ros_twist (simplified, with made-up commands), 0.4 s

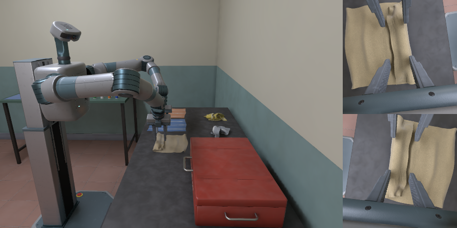R 566 -7 55, 0 33 -94, 100 0 0, 46. L 566 102 54, 0 -33 -94, -100 0 0, 47. Base. Camera 685 -1274 625, -4 95 -31, 100 4 -1

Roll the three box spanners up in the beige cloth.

right_twist: {linear: {x: 0.162, y: -0.074, z: -0.004}, angular: {x: -0.37, y: 0.01, z: 0.00}}
right_gripper: {position: 0.046}
left_twist: {linear: {x: 0.176, y: 0.052, z: -0.005}, angular: {x: 0.37, y: 0.02, z: 0.00}}
left_gripper: {position: 0.047}
cmd_vel: {linear: {x: 0.000, y: 0.000}, angular: {z: 0.000}}
